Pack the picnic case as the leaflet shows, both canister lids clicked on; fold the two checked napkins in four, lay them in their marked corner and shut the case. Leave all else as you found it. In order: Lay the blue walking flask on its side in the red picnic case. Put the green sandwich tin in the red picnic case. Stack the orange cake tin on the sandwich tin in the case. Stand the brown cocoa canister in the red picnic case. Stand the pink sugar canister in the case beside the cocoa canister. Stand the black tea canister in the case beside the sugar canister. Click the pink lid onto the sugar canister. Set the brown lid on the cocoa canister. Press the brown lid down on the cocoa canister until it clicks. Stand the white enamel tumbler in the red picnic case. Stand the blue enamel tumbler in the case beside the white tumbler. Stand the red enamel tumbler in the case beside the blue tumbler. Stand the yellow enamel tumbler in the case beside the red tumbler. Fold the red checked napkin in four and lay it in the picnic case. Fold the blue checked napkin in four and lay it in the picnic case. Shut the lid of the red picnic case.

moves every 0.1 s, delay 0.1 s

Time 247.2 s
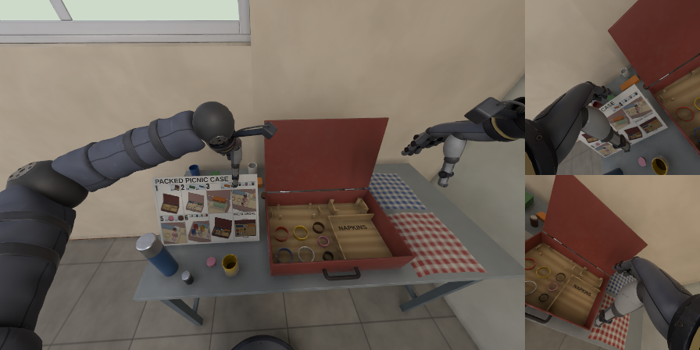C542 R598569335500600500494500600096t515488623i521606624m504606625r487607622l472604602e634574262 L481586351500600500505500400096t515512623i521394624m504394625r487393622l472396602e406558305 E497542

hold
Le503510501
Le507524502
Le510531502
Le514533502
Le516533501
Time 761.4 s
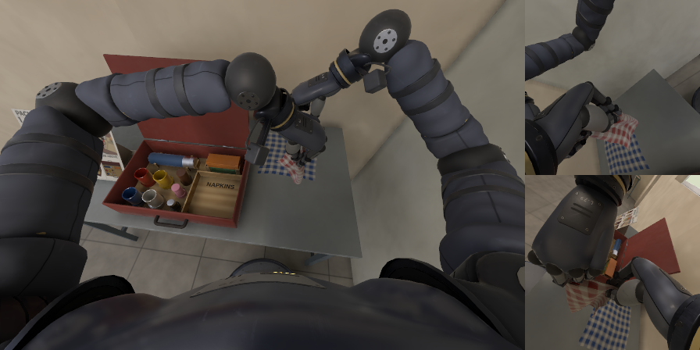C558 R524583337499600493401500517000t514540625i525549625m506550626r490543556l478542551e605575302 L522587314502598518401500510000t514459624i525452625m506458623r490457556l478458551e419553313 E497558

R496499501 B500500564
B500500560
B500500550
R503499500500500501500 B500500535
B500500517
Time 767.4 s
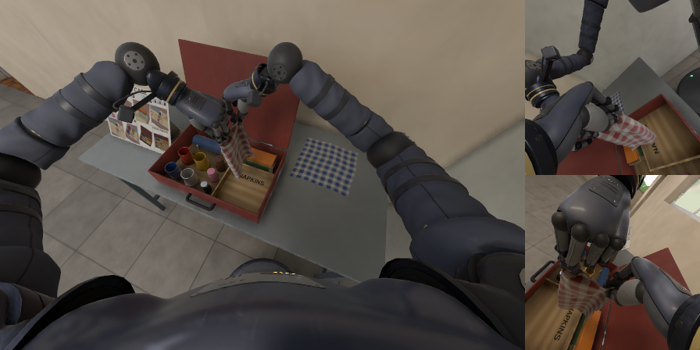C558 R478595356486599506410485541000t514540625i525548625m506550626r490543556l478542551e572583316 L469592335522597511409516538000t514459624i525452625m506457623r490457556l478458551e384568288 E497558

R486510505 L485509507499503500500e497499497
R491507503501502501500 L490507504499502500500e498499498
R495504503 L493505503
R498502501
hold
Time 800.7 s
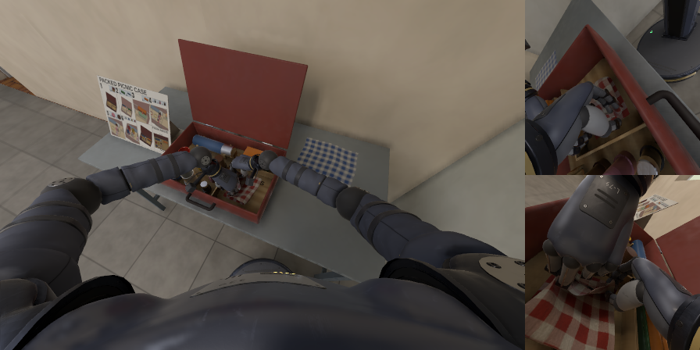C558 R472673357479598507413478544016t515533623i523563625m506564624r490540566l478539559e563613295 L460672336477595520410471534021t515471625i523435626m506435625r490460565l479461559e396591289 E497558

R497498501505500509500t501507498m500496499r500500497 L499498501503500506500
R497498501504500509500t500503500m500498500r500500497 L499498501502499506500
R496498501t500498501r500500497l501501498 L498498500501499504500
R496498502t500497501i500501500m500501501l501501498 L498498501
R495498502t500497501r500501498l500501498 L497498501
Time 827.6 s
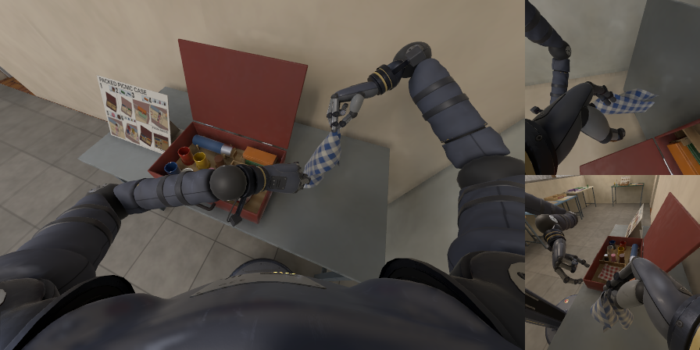C558 R551590345474577442409500541000t515542622i524546624m505538620r490543556l478542551e614577294 L519612319524562575405500531057t515489625i523417626m507417625r490460566l479461559e409601290 E497558

hold
hold
hold
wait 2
R500495500499502501500 L498499500498500497500t500508500i500492500m500492500
R500491500 L497497500495500493500t500509500i500491500m500491500
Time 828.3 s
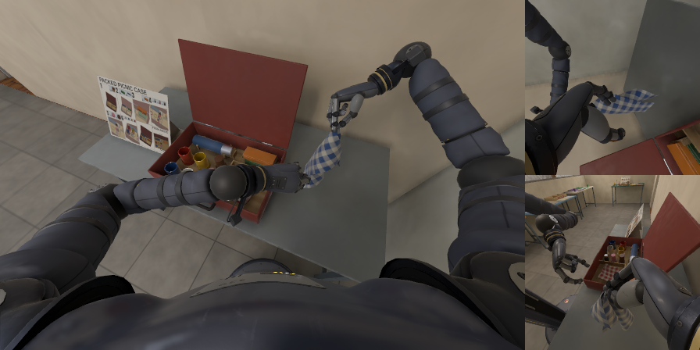C558 R551590345473576442409500542000t515542622i524546624m505538620r490543556l478542551e614577294 L519612319525562574405502531060t515491625i523415626m507415626r490460566l479461559e408601290 E497558

R500489499500503500500 L495496500492500488500
R500488499500503500500 L493495500490500485500
R500487500500503500500 L492496500489501485500
R500486500500503500500 L493496500489501485500
R500485500500504500500 L494496500489500484500
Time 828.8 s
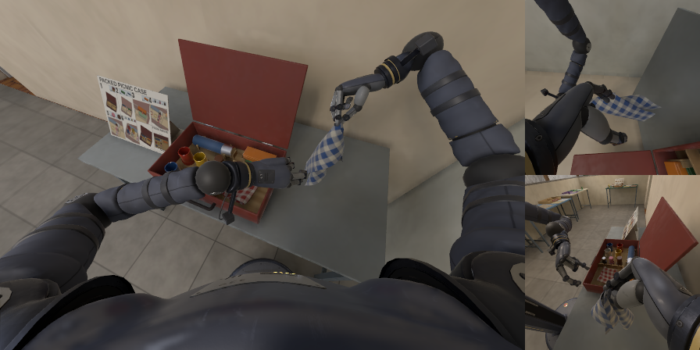C558 R551584345470576443411500546000t515542622i524546624m505538620r490543556l478542551e615575294 L517610319540566563408528529075t515498625i523409626m507408625r490460566l479461559e400600284 E497558

R500485500500504500500 L494496500490500484500
R500484499499504501500 L493496500490501485500
R500484499499504501500 L493497499489501485500
R499483499500504500500 L493496500489500484500
R499482498500504500500 L494496500489500484500
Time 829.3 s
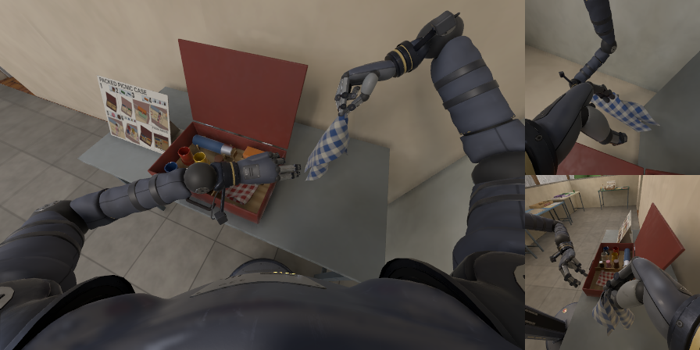C558 R551575344465576445416500553000t515542622i524546624m505538620r490543556l478542551e617572293 L513608318562562549423561519075t515498625i523408626m507408625r490460566l479461559e389596277 E497558

R499482498500504500500 L494496500489501485500
R498482498500504500500 L494497501489501485500
R498481498500505500500 L494497502489500485500
R498481498499505501500 L495497501489500485500
R498480497499505501500 L495497500488501485500
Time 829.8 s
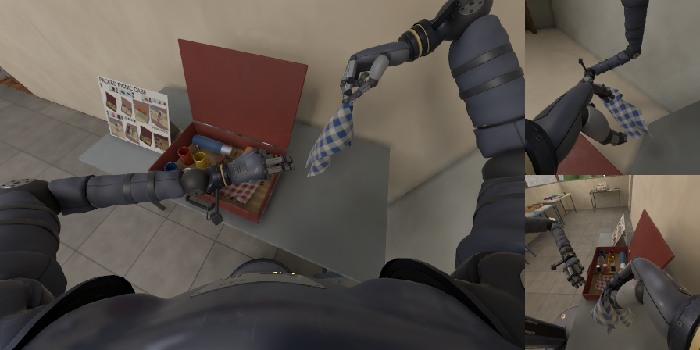C558 R550565343460576448420500560000t515542622i524546624m505538620r490543556l478542551e618568293 L511606318578551537444583505075t515498625i523408626m507408625r490460566l479461559e385582283 E497558

R497480497500504500500 L496497501488501485500
R497481497500504500500e503490499 L497497502488501485500
R497481497500505500500 L498498503488501486500
R498480497500505500500 L499498503488501486500
R498479497500505501500 L500498503487501486500
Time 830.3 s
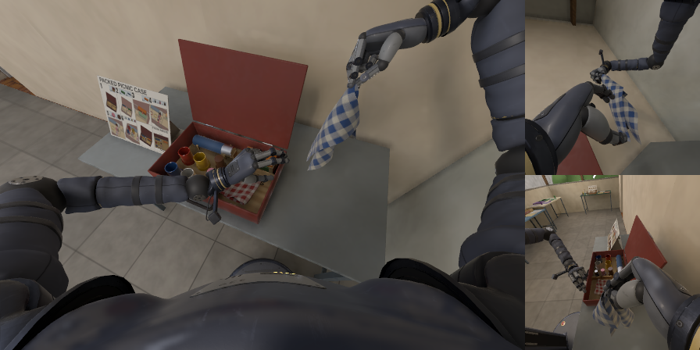C558 R548554342456576452426500567000t515542622i524546624m505538620r490543556l478542551e620564293 L510604319591534525469594485075t515498625i523408626m507408625r490460566l479461559e387584285 E497558

R497480497499505501500 L501498504487501486500
R496480497499505500500 L501498505487501487500
R496480497500505500500 L501499506487502487500
R497481497500505500500 L502499506487502487500
R498481497500505500500 L503498506486502487500
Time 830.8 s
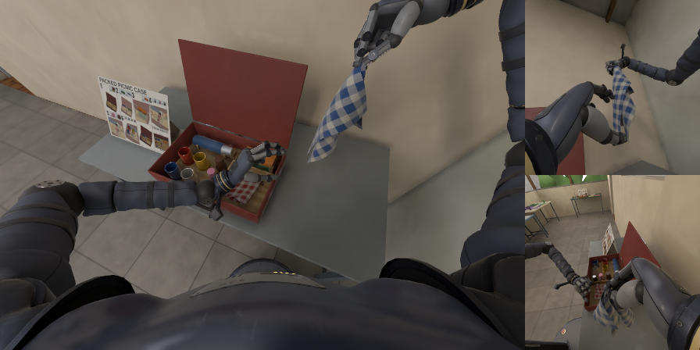C558 R547543341451575456432500574000t516542622i524546624m505538620r490543556l478542551e620559293 L511602321598515516492592462075t515498625i523408626m507408625r490460566l479461559e392590286 E497558

R497481497500505500500 L504498506486502488500
R497481496500505501500 L504498507486502488500
R496482496500505501500 L504499507486502487500
R497482497500505500500 L503499506486502487500
R497482497500504500500 L504499506486502488500
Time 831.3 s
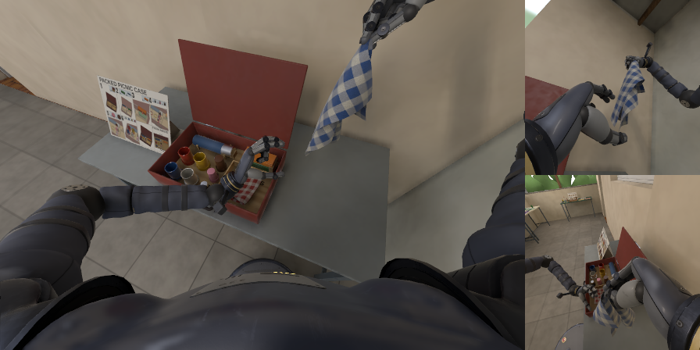C558 R545533339447575460440499580000t516542622i524546624m505538620r490543556l478542551e619555294 L513601324599495510510579439075t515498625i523408626m507408625r490460566l479461559e398596286 E497558

R497483497499504500500 L504499507486502488500
R497484497499505500500 L504499506486502488500e512510501
R497485497500505500500 L504499506486501487500e512509501
R497485497500504501500 L505499506486502488500
R497486497500504501500 L505499505486502488500
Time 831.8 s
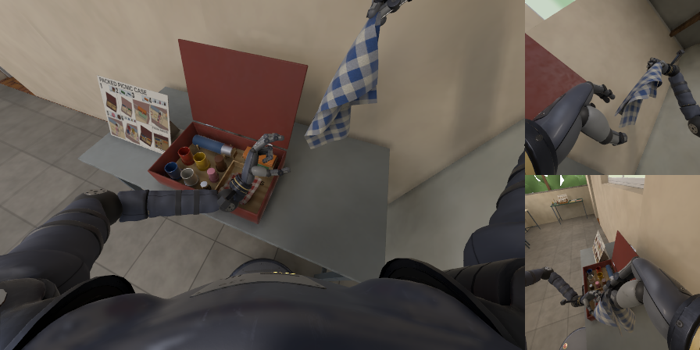C558 R543525338444574464446500584000t516542622i524546624m505538620r490543556l478542551e618550295 L515599328596474510524556421075t515498625i523408626m507408625r490460566l479461559e404602286 E497558

R497487497500504500500 L504498506486502487500
R497487497500504500500 L504499506486502487500
R497488497500503500500 L504499506487502488500
R497490497500503500500 L505498505486502488500
R498493498500504500500 L505498505486502488500
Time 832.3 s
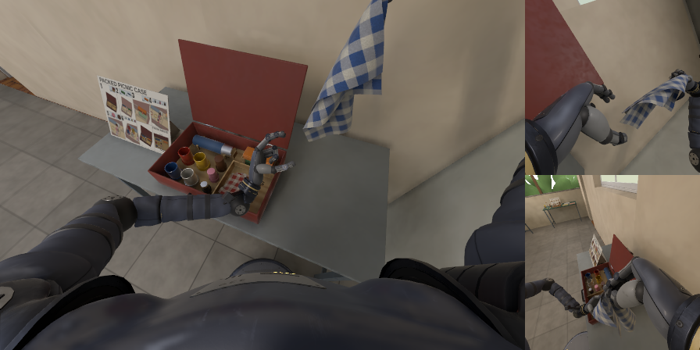C558 R541518336441574468452500588000t516542622i524547624m505538620r490543556l478542551e617546296 L517598332588456516530528409075t515498625i523408626m507408625r490460566l479461559e411608285 E497558

R498496498500503500500 L505498505486502487500
R498499498500503500500 L504499505487502488500e511507499
R498500498500503500500e504498496 L504499504489502491500e508504500
R498500498e504498495 L502499503492501494500e505503500
R499500499500501500500 L501499501496500496500
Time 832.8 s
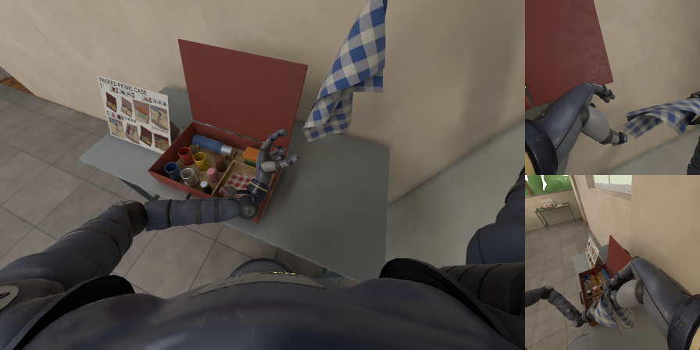C558 R540517336440574471457500590000t516542622i524547625m505538620r490543556l478542551e618545295 L518597334579444524530501405075t515498625i523408626m507408625r490460566l479461559e415611284 E497558

hold
hold
hold
hold
hold
hold
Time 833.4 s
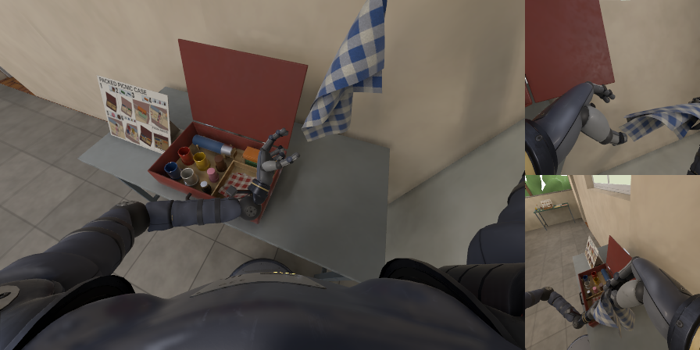C558 R540517336440574471457500590000t516542622i524547625m505538620r490543556l478542551e619545295 L519596334578443525530500405075t515498625i523408626m507408625r490460566l479461559e416611284 E497558

hold
hold
hold
hold
hold
L503497500t500499500i500501500m500502500
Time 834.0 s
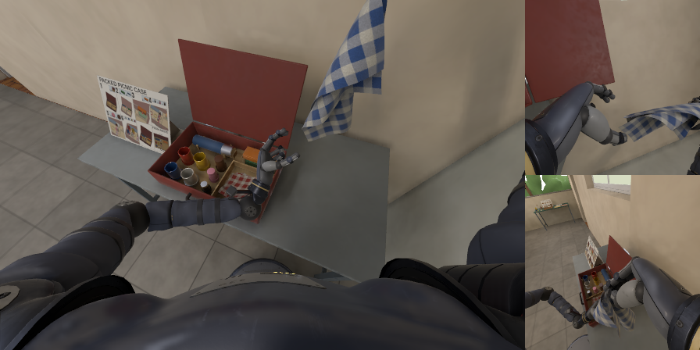C558 R540517336440574471457500590000t516542622i524547625m505538620r490543556l478542551e619545295 L519596334578443524530500405075t515498625i523408626m507408625r490460566l479461559e416611284 E497558

L506494501t500497500i500504500m500505500
L508492501
L509492502t500497500i500504500m500505500
L510491502t500497500i500504500
L511491502t500497500
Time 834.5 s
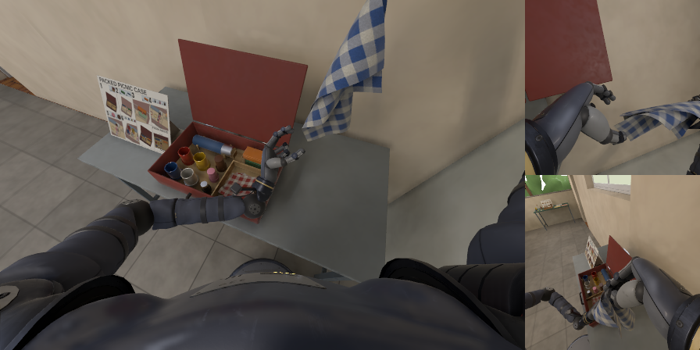C558 R540517336440574471457500590000t516542622i524547625m505538620r490543556l478542551e619545295 L522593335578443524530500405067t515495625i523413626m507414626r490460566l479461559e418611285 E497558

L511490502t500497500
L511490502t500497500i500501500m500503500
L511490502t501488500i500506500m500507499r500500498l500500498
L511491502t500498500i500501500m500502500r499500500l501500500
L510491502t500502500i500499500m500497500l500500501
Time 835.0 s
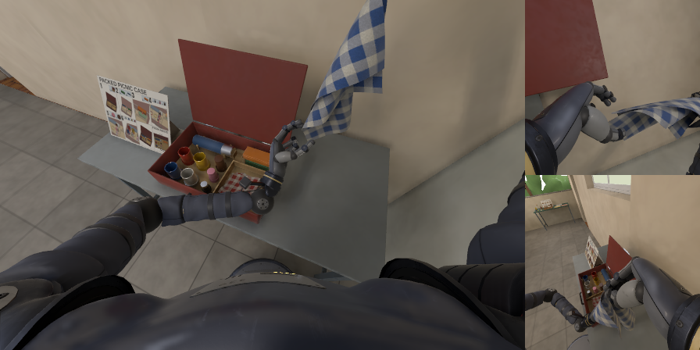C558 R540517336440574471457500590000t516542622i524547625m505538620r490543556l478542551e619545295 L528588336578443524530500405053t515486625i523419626m507420625r490460565l479461559e423612287 E497558

L509492501r500500501l500500501e508497506
L509493501
L507494501
L504496501
hold
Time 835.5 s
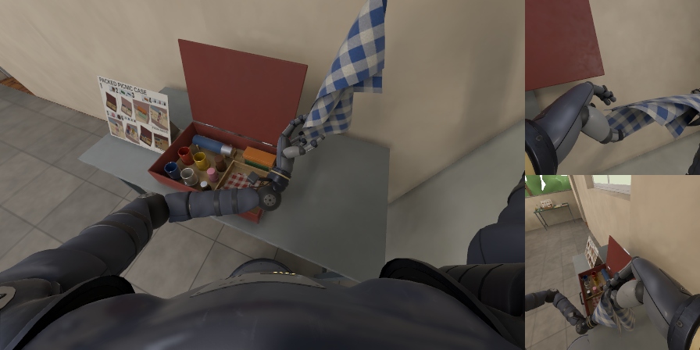C558 R540517336440574471457500590000t516542622i524547625m505538620r490543556l478542551e619545295 L533584337578443524530500405060t515491625i523416626m507415625r490460566l479461560e428611289 E497558

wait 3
Lt500497500i500503500m500504500
Lt500496500i500504500m500505500
Li500504500m500505500
Lt500496500i500505500m500505500
Li500505500m500505500
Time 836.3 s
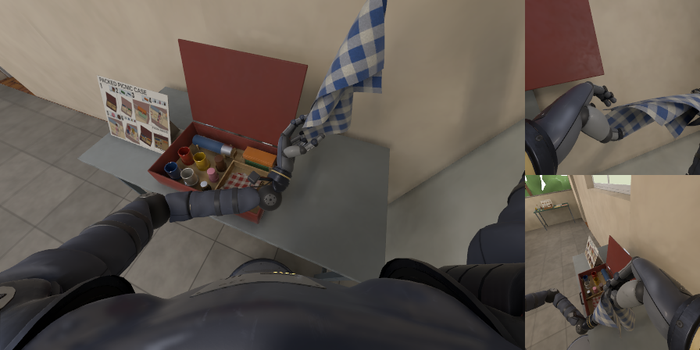C558 R540517336440574471457500590000t516542622i524547625m505538620r490543556l478542551e619545295 L533584337578443524530500405052t515487625i523420626m507420625r490460566l479461560e428611289 E497558

Lt500496500i500505500m500505500
Lt500496500i500506500m500505500
Lt500496500i500506500m500505500
Lt500495500i500506500m500505500
Lt500495500i500506500m500505500
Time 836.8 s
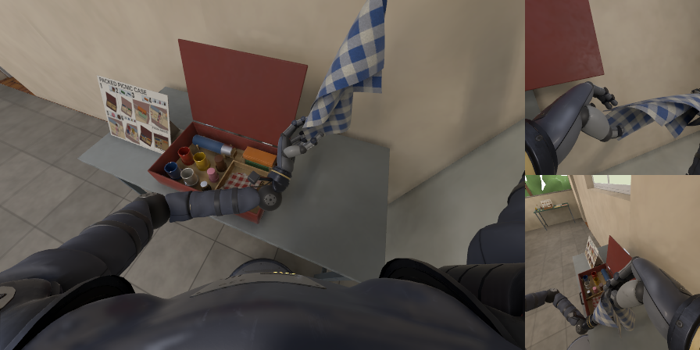C558 R540517336440574471457500590000t516542622i524547625m505538620r490543556l478542551e619545295 L533584337578443524530500405038t515482625i523429626m507429625r490460566l479461560e428611289 E497558

Lt500494500i500506500m500505500
Lt500494500i500506500m500505500
Lt500494500i500506500m500505500
Lt500494500i500506500m500505500
Lt500494500i500506500m500505500
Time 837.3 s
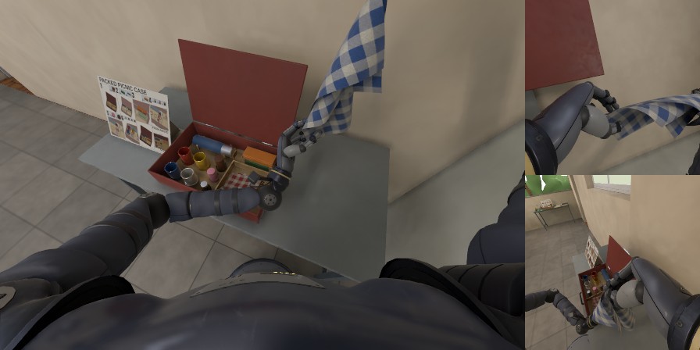C558 R540517336440574471457500590000t516542622i524547625m505538620r490543556l478542551e619545295 L533584337578443524530500405021t515473625i523439626m507436625r490460566l479461560e428611290 E497558

Lt500494500i500507500m500505500
Lt500494500i500507500m500505500
Lt500494500i500507500m500505500
Lt500494500i500507499m500505500
Lt500494499i500506498m500506500
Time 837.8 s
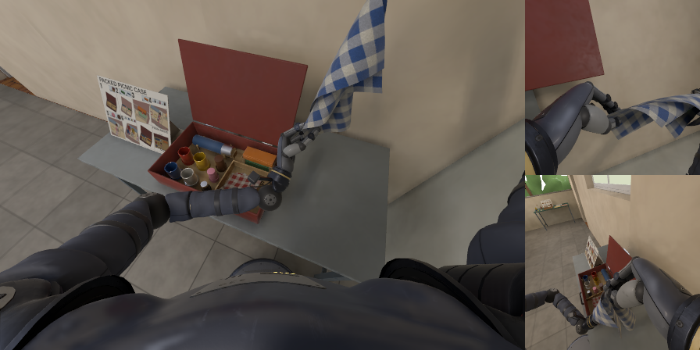C558 R540517336440574471457500590000t516542622i524547625m505538620r490543556l478542551e619545295 L533584337578443524530500405003t515464625i524448626m507444626r490460566l479461560e428611290 E497558

Lt499493500m500506500
Lt500492499m500506499
Lt501490497i498503499m499505497
Lt503476490i496510496m498511493r500500498l500500498
Lt505465483i494516493m498517490r500500497l501500497
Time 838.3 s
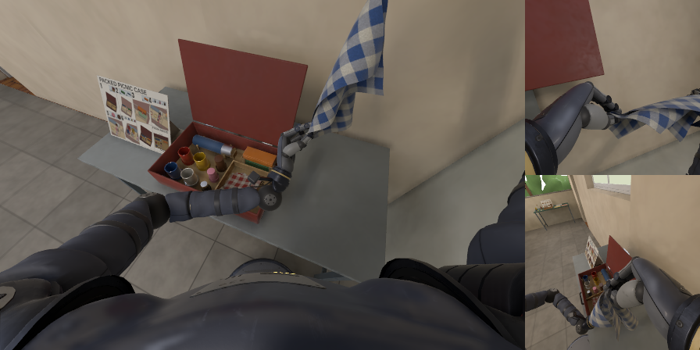C558 R540517336440574471457500590000t516542622i524547625m505538620r490543556l478542551e619545295 L533584337578443524530500405000t514462626i524451625m507448626r490460566l479461560e428611289 E497558

Lt506462480i494518491m498518489r500500497
Lr500500497l501499497
Lr500500497
Lr500500497l500500498
Lr500500497l500500498
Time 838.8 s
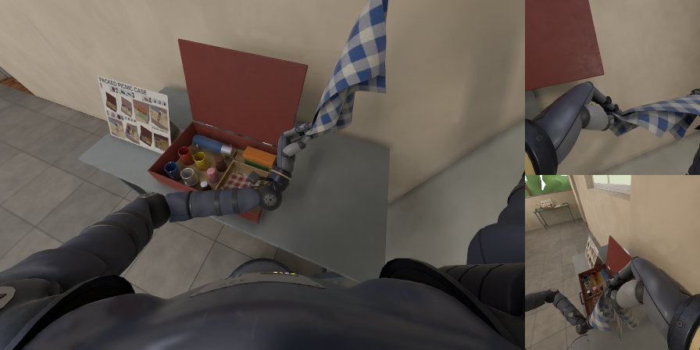C558 R540517336440574471457500590000t516542622i524547625m505538620r490543556l478542551e619545295 L533584337578443524530500405000t514460625i524452625m507449625r490460561l479460555e428611289 E497558

Ll500500498
Lr500499497l500499498
Ll500499498
hold
Lr499499499l500499499
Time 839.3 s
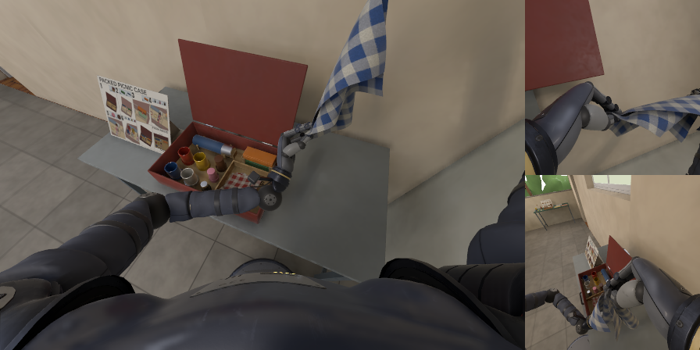C558 R540517336440574471457500590000t516542622i524547625m505538620r490543556l478542551e619545295 L533584337578443524530500405000t514460625i524452625m507449625r490459557l478459552e428611289 E497558

hold
Lr500498499
hold
hold
hold
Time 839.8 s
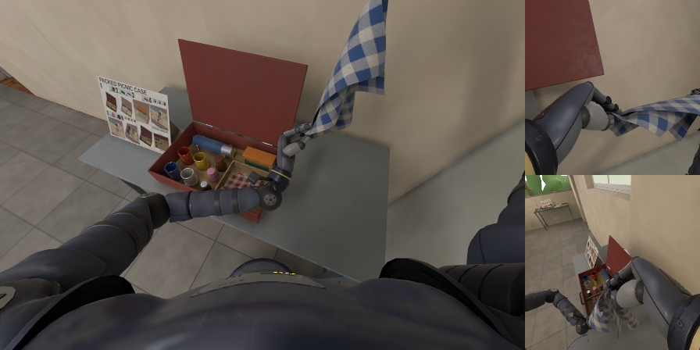C558 R540517336440574471457500590000t516542622i524547625m505538620r490543556l478542551e619545295 L533584337578443524530500405000t514460625i524452625m507449625r490457556l478458551e428611289 E497558

hold
hold
hold
hold
hold
hold
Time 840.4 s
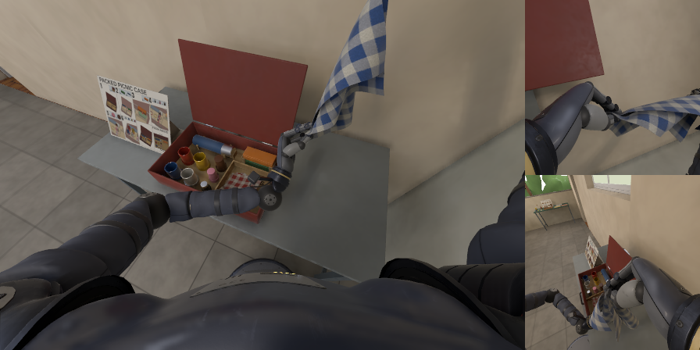C558 R540517336440574471457500590000t516542622i524547625m505538620r490543556l478542551e619545295 L533584337578443524530500405000t514460625i524452625m507449625r490457556l478458551e428611289 E497558

hold
hold
hold
hold
hold
R502502493 L500500500504500501500
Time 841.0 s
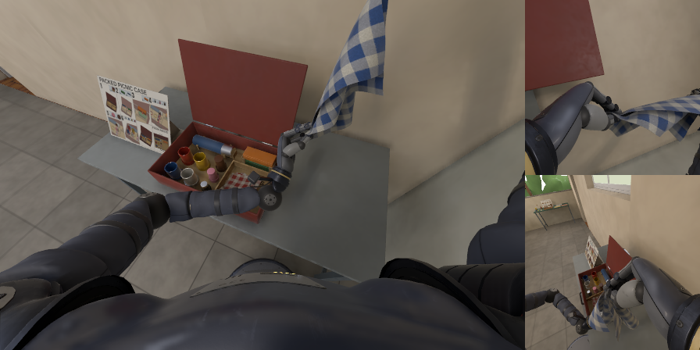C558 R540517336440574471457500590000t516542622i524547625m505538620r490543556l478542551e619545295 L533584337578443524530500405000t514460625i524452625m507449625r490457556l478458551e428611289 E497558

R504505486 L500499501507500503500
R506506483 L500499501509500503500
R508506483 L500498501510500503500
R509506484 L500498502510499503500
R509507484 L500498503510499503500
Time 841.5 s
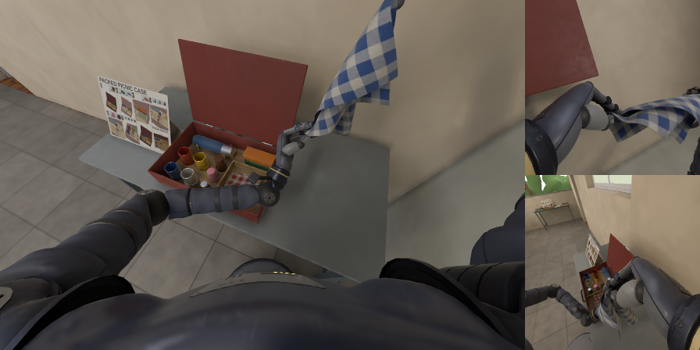C558 R543520328439574472457500590000t516542622i524547625m505538620r490543556l478542551e624548288 L533583338581444516530515406000t514460625i524452625m507449625r490457556l478458551e428608292 E497558

R509508484 L501498503511500503500
R510509484 L501497504512500504500
R510509484 L501497504512499504500e502489510
R511510484 L500496504512499504500e502488510
R511511485 L501497504512500504500e503489510
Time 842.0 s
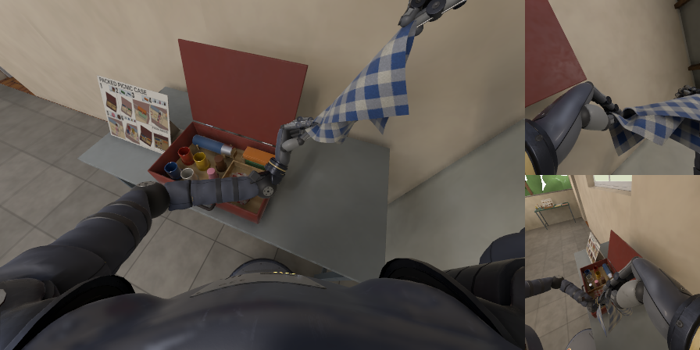C558 R548524321439574472457500590000t516542622i524547625m505538620r490543556l478542551e629550280 L534583339584446507529535411000t514460625i524452625m507449626r490457556l478458551e428605295 E497558

R511512485 L501496504513500504500
R512513486501500500500 L501496504514499504500
R512514486 L501496505514499504500
R512515487 L501496505514499504500
R512516488 L501495505514500504500
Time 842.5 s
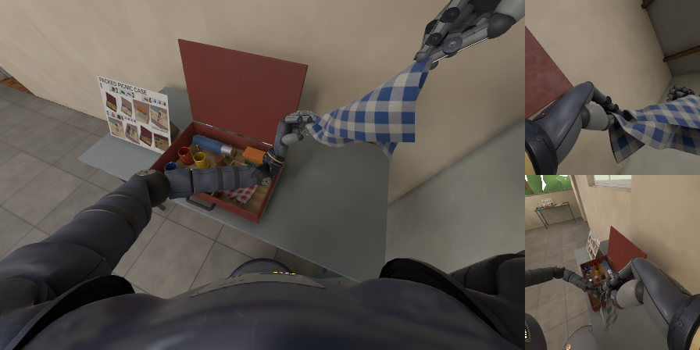C558 R554531313439575472457499590000t516542622i524547625m505538620r490543556l478542551e636551262 L534581341588453495527557423000t514460625i524452625m507448626r490457556l478458551e430599300 E497558

R512517489501500501500 L501495505514500504500
R511518490 L501496505515499505500
R511518490 L501495504515499505500
R510519491501500500500 L501495505515499504500t506464481e506484510
R510521493 L501496505515499504500
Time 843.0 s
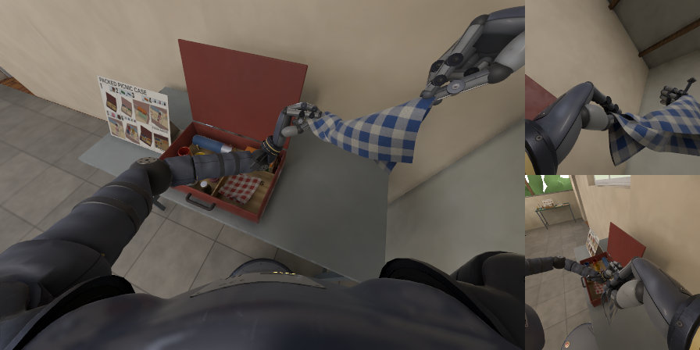C558 R561542307439574473457497590000t516543622i524547624m505538620r490543556l478542551e638543235 L535579343592465484521580444000t514459625i524452625m507448626r490457556l478458551e433591306 E497558

R510522494501500500500 L502495505515499505500
R509522495501500500500 L502495504515500505500
R508522496501500500500 L501495504516500505500
R507521496502500500500 L501496504516499505500
R507521495502500500500 L501496504515499505500
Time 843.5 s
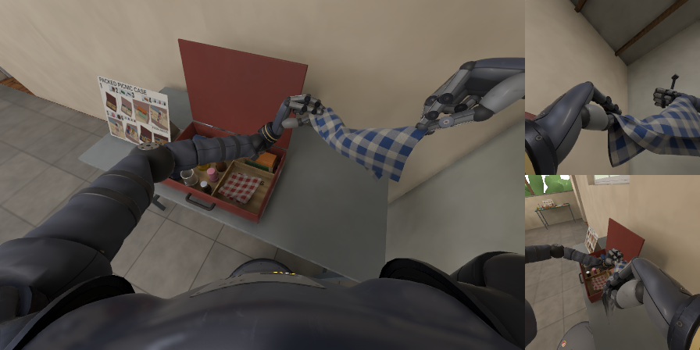C558 R566553304438574475457495590000t516543622i524546624m505538620r490543556l478542551e636540222 L536577346595479477513594470000t514459625i524452625m507448626r490457556l478458551e437583310 E497558

R507521495 L501496503515499505500
R507522496501500501500 L500496503515499504500
R505523497502500500500 L500496503515499504500
R504523498502500500500 L501496502515500505500
R503523498502500500500 L501496502515500505500e506482505
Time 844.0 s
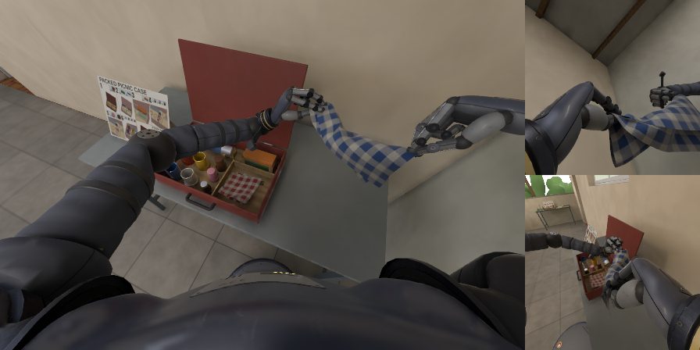C558 R569565302438575477457492590000t516543622i524546624m505538620r490543556l478542551e634539216 L537575347597494475505600498000t513459625i524453625m507448626r490457556l478458551e439576313 E497558

R502524499 L501497502515499504500
R501524500502500500500 L500498501515499504500
R500524500 L500498500515500505500
R500523501502500501500 L500498500514500505500
R499523502502500501500 L500499500514499504500
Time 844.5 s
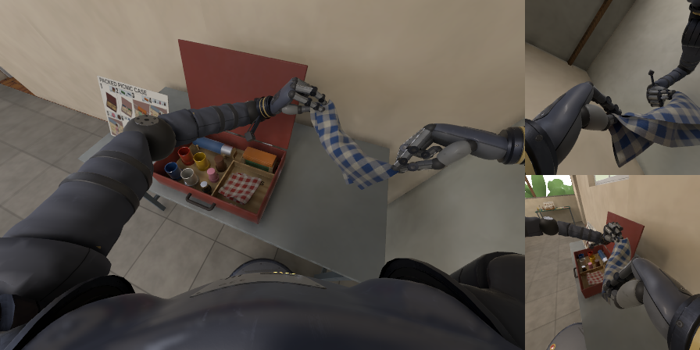C558 R570579302437575480457489590000t516543622i524546624m505538620r490543556l478542551e634540215 L537575348596510476496597525000t513459625i524453625m507448626r490457556l478458551e441568315 E497558

R499522503502500500500 L500499499514499504500
R499522504502500500500 L499498499513500504500
R498521505 L499498499513500504500
R498520506502500500500 L500499500512499504500
R498519506502500500500 L500499500512499504500
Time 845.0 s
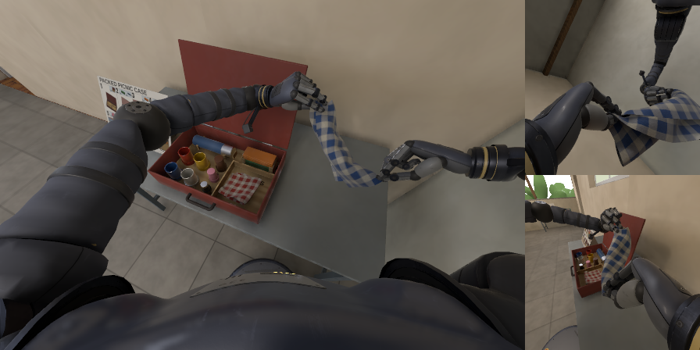C558 R570591304436575482457485589000t516543622i524546624m505538620r490543556l478542551e636542219 L537575348596523481489587548000t513459625i524453625m507448626r490457556l478458551e440562316 E497558

R498518506502500501500 L500499499512500503500
R498517506 L500499499511500503500e498485500
R498516507502500500500 L500499499510500503500
R497515507502500500500 L500499500510499503500
R497513508502501500500 L500499500510499503500
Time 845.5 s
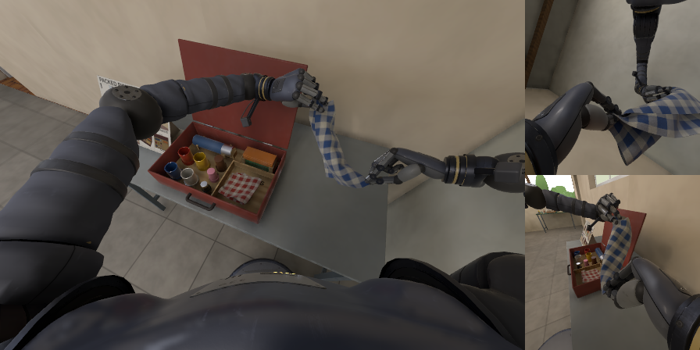C558 R569599307435575484457482589000t516543622i524546624m505538620r490543556l478542551e637545224 L537575348594531487484576564000t513459625i524453625m507447626r490457556l478458551e440556317 E497558

R498512508502501500500 L499499499509500503500
R498511506 L499499499508500503500
R499507504501500500500 L500500499505500502500
R499503501 L500500499
hold
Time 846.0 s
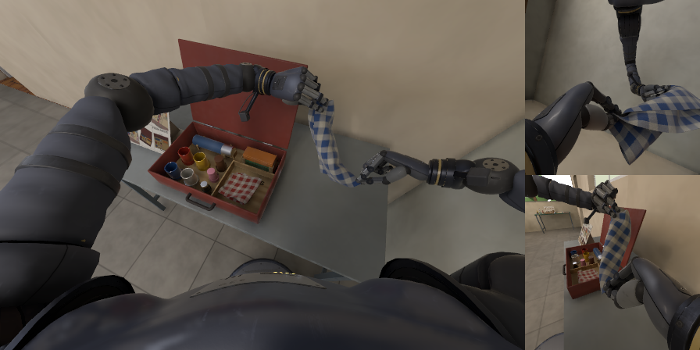C558 R568605311435575487458479588000t516543622i524546624m505538620r490543556l478542551e638547229 L537575348592538493480564574000t513459625i524453625m507447626r490457556l478458551e438551317 E497558

hold
hold
hold
hold
hold
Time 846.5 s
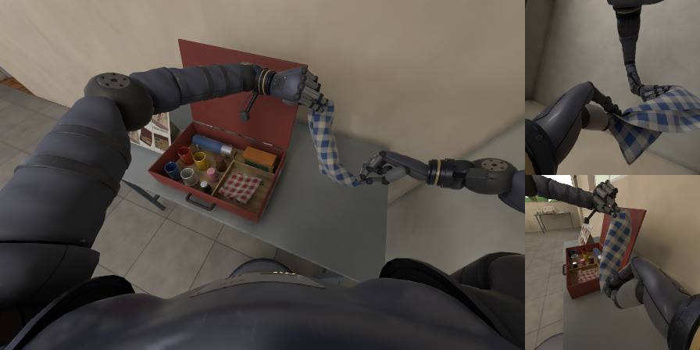C558 R567606311435575487458479588000t516543622i524546624m505538620r490543556l478542551e638547229 L537575348592538493480564574000t513459625i524453625m507447626r490457556l478458551e438551317 E497558

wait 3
Rt503525487
R503499499t502519491i496490495m500499499r500500501 L500499500502500500500
R505499498t500495501i500509502m502522506r500499502l500499501 L500499500504500501500
R506500497t499468504i500534503m502543507r500499505l500499505 L499499499506499502500
R506500497500499501500t499458503i499537501m501546505r500498508l501498507 L499500498506499502500
R507500499i498531499m500528501 L498499497507500502500
